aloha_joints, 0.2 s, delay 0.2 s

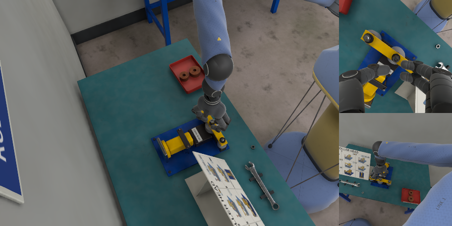R joints 113 33 -121 122 -65 7 48, 636 -143 139, 0 0 -100, -60 80 0, 23, tips 0 -24 158, 15 21 160, -15 22 160. Torso joints 751. Base. Camera 909 352 1182, -11 -50 -86, -93 35 -8
[1.979, 0.584, -2.111, 2.129, -1.139, 0.127, 0.842, 0.15, 0.000, -0.024, 0.158, 0.015, 0.021, 0.160, -0.015, 0.022, 0.160, 0.751, 0.000, 0.000, 0.000]

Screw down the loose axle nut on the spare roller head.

[2.020, 0.572, -2.166, 2.140, -1.091, 0.140, 0.066, 0.15, 0.000, -0.024, 0.159, 0.015, 0.021, 0.161, -0.015, 0.022, 0.160, 0.751, 0.000, 0.000, 0.000]
